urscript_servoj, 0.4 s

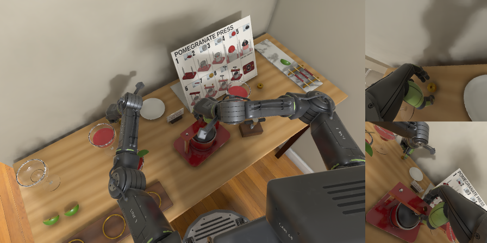R joints 76 23 -73 112 46 -92 56, 475 -10 184, 5 -11 -99, 92 38 0, 30, tips 15 25 124, 23 69 125, 7 70 126, -10 43 56, -22 42 51. L joints 62 18 -48 48 14 -81 72, 679 296 46, -1 0 -100, -62 -78 1, 44, tips 15 -17 124, 24 -76 125, 7 -77 125, -10 -40 66, -22 -39 59. Torso joints 457. Base. Camera 96 190 915, 48 -15 -87, -33 -94 -2
servoj([1.3181, 0.3969, -1.2707, 1.9579, 0.7984, -1.6074, 0.9759]) # right
rq_move(176) # right
set_thumb([0.015, 0.025, 0.124]) # right
set_index([0.023, 0.069, 0.125]) # right
set_middle([0.007, 0.070, 0.126]) # right
set_ring([-0.010, 0.043, 0.056]) # right
set_little([-0.022, 0.042, 0.051]) # right
servoj([1.0754, 0.3105, -0.8302, 0.8357, 0.2389, -1.4102, 1.2533]) # left
rq_move(138) # left
set_thumb([0.015, -0.017, 0.124]) # left
set_index([0.024, -0.076, 0.125]) # left
set_middle([0.007, -0.077, 0.125]) # left
set_ring([-0.010, -0.040, 0.066]) # left
set_little([-0.022, -0.039, 0.059]) # left
set_torso([0.457])
set_base([0.000, 0.000, 0.0000])

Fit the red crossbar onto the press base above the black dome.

servoj([1.3111, 0.4020, -1.2894, 1.9615, 0.7853, -1.5904, 0.9853]) # right
rq_move(215) # right
set_thumb([0.018, 0.059, 0.111]) # right
set_index([0.022, 0.051, 0.119]) # right
set_middle([0.006, 0.053, 0.119]) # right
servoj([1.0742, 0.3113, -0.8302, 0.8383, 0.2387, -1.4107, 1.2542]) # left
rq_move(137) # left
set_index([0.024, -0.077, 0.125]) # left
set_little([-0.021, -0.039, 0.059]) # left
set_base([0.000, 0.000, 0.0001])
